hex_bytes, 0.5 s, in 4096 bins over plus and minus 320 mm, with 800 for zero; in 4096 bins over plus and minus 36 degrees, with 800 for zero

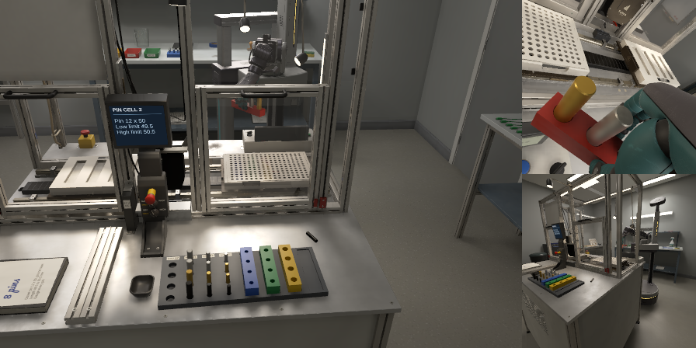R -41 627 1725, 0 100 1, -63 1 -77, 28, tips 15 26 122, 21 69 123, 4 69 123, -13 69 119, -28 73 108. Base. Camera 1718, 1 49 87, 100 -2 0

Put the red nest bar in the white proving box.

7FE8007FF800800800DB88078068028008008008008008008008008008008008007AE44E866
